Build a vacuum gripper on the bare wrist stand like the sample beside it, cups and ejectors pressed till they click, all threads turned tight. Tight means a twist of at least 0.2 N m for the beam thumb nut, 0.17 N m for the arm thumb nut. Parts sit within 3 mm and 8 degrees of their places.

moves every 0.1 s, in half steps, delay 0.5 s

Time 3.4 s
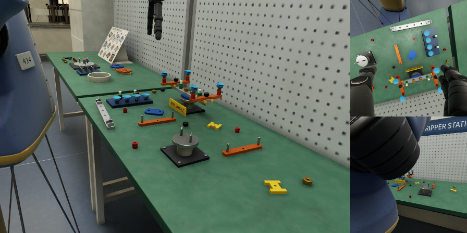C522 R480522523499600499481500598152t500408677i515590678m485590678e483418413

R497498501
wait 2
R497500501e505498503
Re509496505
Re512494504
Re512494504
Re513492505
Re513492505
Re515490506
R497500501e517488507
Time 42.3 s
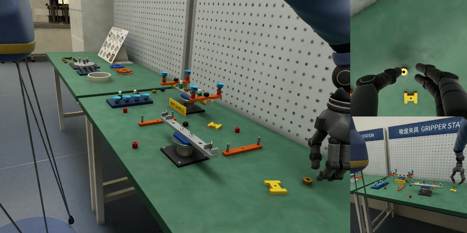C522 R607597407500600500501500400032t500472676i515526678m485526678e515459369

R497472500
R496476501
hold
R499502501
R499512501
R497512500
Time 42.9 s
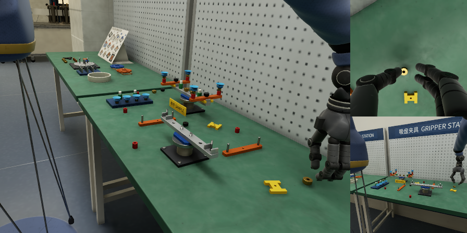C522 R607596407500600500501500400032t500472676i515526678m485526678e515458369

R497506500
R496502501500500500500
hold
hold
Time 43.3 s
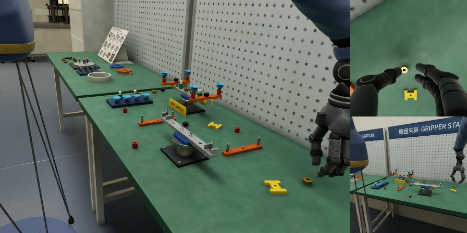C522 R607594407500600500501500400032t500472676i515526678m485526678e515457368

hold
R487500507
R478502515
R478500518
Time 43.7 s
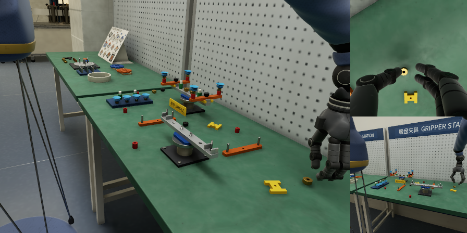C522 R607596407500600500501500400032t500472676i515526678m485526678e515459369

R480498516
R484498512
R490498507
hold
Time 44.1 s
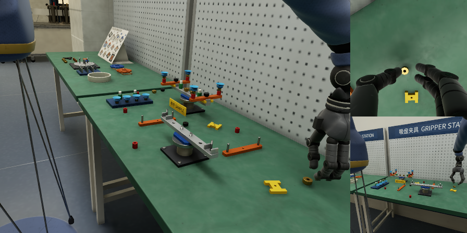C522 R606597408500600500501500400032t500472676i515526678m485526678e515459369

hold
hold
R497510503
R497524503
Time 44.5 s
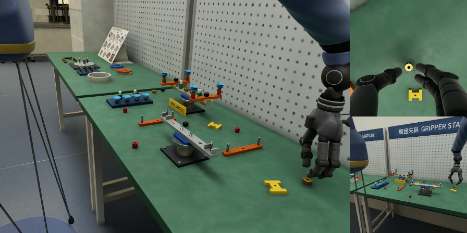C522 R602598411500600500501500400032t500472676i515526678m485526678e515459367

R496530501
R497526500
R497518500
R497510500
R497504500
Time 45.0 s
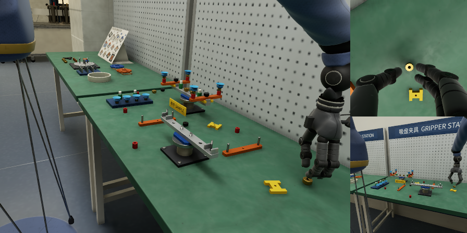C522 R602599411500600500501500400032t500472676i515526678m485526678e515460368

hold
hold
hold
R497498500t500504500i500495500m500495500
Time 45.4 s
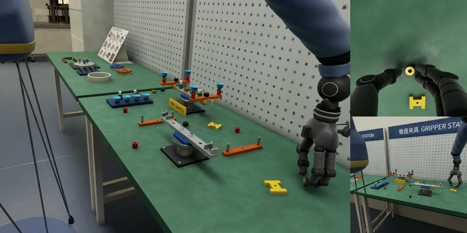C522 R602605411500600500501500400032t500472676i515526678m485526678e515463370

hold
R497498500t500504500i500495500m500494500
Rt500504501i500495500m500494500
R497496500t500504501i500495500m500495500
Rt500505500i500495500m500494500
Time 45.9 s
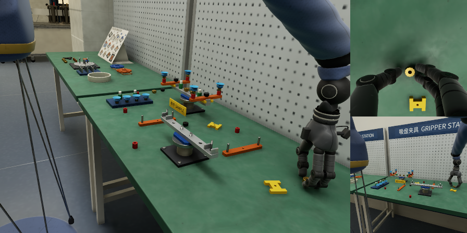C522 R602607411500600500501500400031t500472676i515526678m485526678e515464370

Rt500503500i500495500m500494500
Rt500503499i500498499m500498499
Rt500507497i500496498m500496498
Rt500511496i500494497m500494497
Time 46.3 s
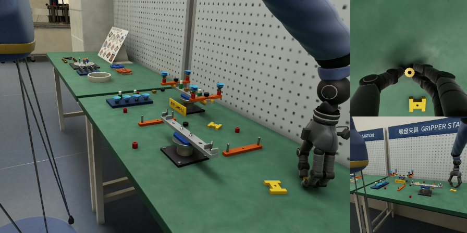C522 R602607411500600500501500400019t500478677i515520678m485519678e516464370

Rt500511496i500493497m500493497
Rm500492497
hold
hold
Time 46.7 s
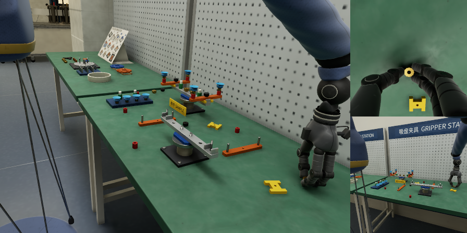C522 R602607411500600500501500400016t500479677i515517678m485517679e516464370

R493474501500498500500
R484452504500496500500
R457448513500486500500
R424458522500474500500
R402462527500466500500
R392464531499462501500e478468454
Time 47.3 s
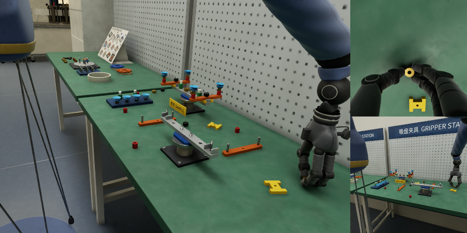C522 R602607411500600500501500400014t500480677i515517678m485517678e516464370

R389464534500462503500e478470460
R387464535500460503500
R385466533500460503500
R386462534500460503500
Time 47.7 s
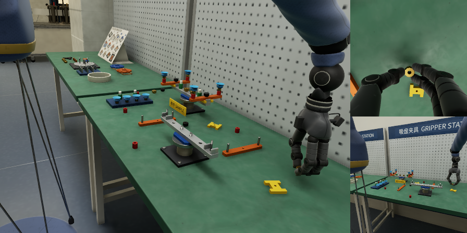C522 R594598413501600500512500401014t500480677i515517678m485517678e512457361

R385464535500460503500e476508460
R386464534500460503500
R387464533500460503500
R389464534500460503500
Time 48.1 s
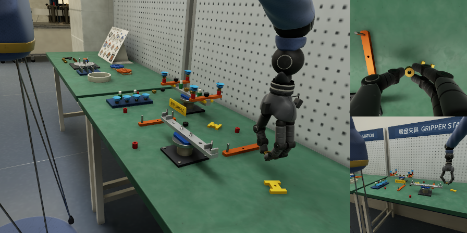C522 R570591420501600499540499408014t500480677i515517678m485517678e506450349

R395468531500464503500
R406470529500468503500
R426476524500474503500
R443484518500480503500e500494500
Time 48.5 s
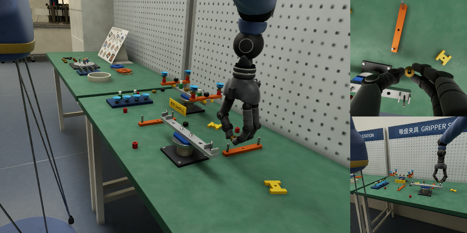C522 R546583427501600500565499424014t500480677i515517678m485517678e500450340

R467498512e503496503
R489508505
R499512501
R497508500
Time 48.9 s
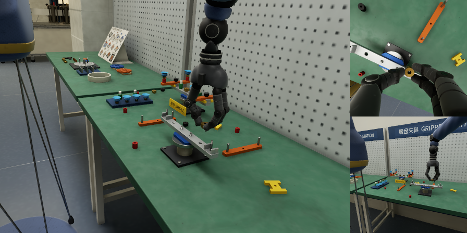C522 R523576433501600500583499445014t500480677i515517678m485517678e497449337

R494502500
R496500501500498500500
R497498500
R497496500500500500500
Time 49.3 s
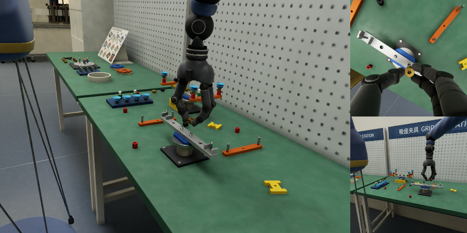C522 R516575436501600500588499452014t500480677i515517678m485517678e498448338

hold
hold
hold
R499510501499500499500
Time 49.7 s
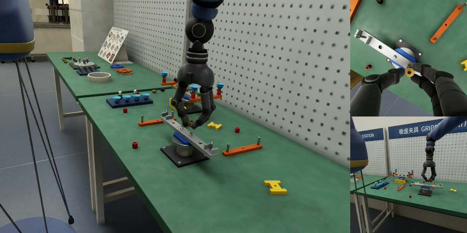C522 R516577435500600500588500453014t500480677i515517678m485517678e498448339

R497522503499500496500
R497522503
R497518503
R499514501
R497510500
